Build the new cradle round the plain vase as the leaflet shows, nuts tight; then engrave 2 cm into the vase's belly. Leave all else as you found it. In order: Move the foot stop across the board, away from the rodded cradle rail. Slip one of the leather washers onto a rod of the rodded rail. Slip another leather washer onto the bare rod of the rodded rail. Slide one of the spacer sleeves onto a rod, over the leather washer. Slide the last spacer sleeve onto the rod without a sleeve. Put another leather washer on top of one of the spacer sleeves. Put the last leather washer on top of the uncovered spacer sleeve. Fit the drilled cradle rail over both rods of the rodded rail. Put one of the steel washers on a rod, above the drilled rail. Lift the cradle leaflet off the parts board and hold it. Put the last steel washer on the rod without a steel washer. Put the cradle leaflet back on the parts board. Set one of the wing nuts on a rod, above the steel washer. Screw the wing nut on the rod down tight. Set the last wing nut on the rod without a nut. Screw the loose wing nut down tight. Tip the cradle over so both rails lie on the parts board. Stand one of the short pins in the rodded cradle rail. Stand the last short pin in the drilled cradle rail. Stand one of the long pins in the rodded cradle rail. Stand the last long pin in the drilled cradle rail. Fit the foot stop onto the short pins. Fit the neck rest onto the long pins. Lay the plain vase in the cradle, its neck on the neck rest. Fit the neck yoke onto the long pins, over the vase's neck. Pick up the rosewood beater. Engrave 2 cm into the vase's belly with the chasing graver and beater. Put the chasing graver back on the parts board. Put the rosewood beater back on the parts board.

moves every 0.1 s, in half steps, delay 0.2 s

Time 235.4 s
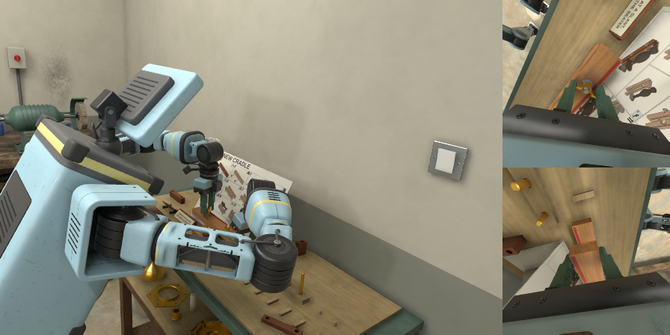C517 R502650524481595524420500440043e517609434 L468643569499600501558500581034e404590611

hold
hold
hold
L497500500502452501512
L497500500502406501500e501492498
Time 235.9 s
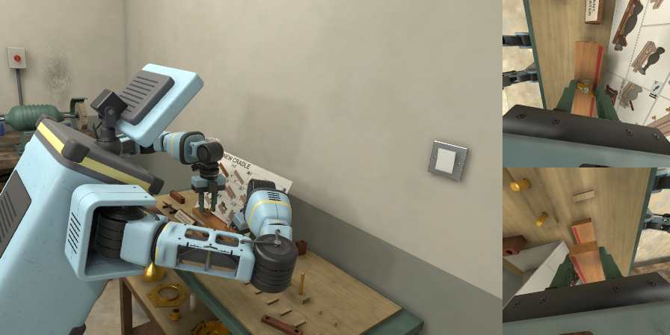C517 R502650524481595524420500440043e517609434 L469643569499600500589501546034e404591611

L498500499500388503500
L500500500500386503500e497488500
L500500500502386501500
L500498500502386501500
L500500500502384501500e497488500
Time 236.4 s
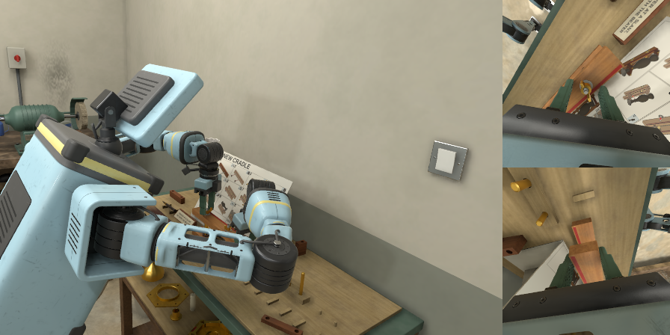C517 R502650524481595525420500440043e518609434 L468643569498600500532500595046e404590611

L500500500502384501500
L500500500502386501500
L498500499500386500500e494490501
L500500500500386500500
L501498498502386501500
